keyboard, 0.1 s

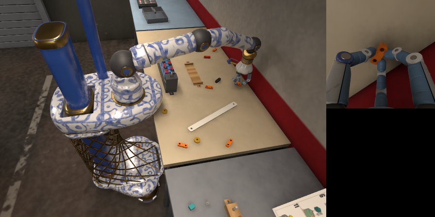R 482 730 870, 6 100 3, 90 -7 44, 16, tips 0 -18 147, 12 9 145, -12 9 145. Base. Camera 1607, 2 75 66, 100 -3 0

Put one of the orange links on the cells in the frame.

> a15 r13 w1 e1 x16
